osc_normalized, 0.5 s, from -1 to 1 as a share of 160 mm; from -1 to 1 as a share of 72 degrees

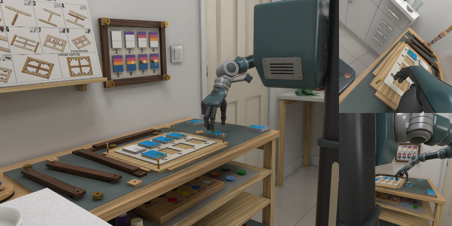R 359 -68 80, 1 -1 -100, -8 100 -1, 78, tips 15 0 125, 23 93 125, 6 93 125, -10 40 66, -22 39 59. Base. Camera -322 891 357, 68 -70 -19, -72 -69 -4

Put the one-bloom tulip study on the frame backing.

[-0.101, -0.747, 0.001, 0.005, 0.000, 0.533, -0.62, 0.000, 0.000, 0.000, 0.000, 0.000, 0.000, 0.000, 0.000, 0.000, 0.000, 0.000, 0.000, 0.000, 0.000, 0.000, 0.000, 0.000, 0.000]
